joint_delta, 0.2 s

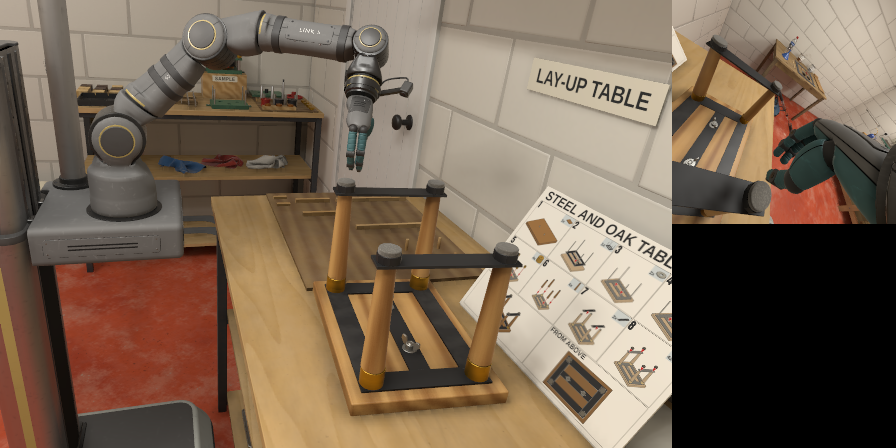R joints -1 38 -36 60 -16 88 91, 476 -257 308, 0 0 -100, -49 -87 0, 17, tips 13 25 104, 20 54 106, 5 54 105. Torso joints 583. Base. Camera 162 -1086 571, 30 87 -40, 95 -29 9

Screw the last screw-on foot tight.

R501501500499500501500501t500500500i500500500m500500500 B507454499
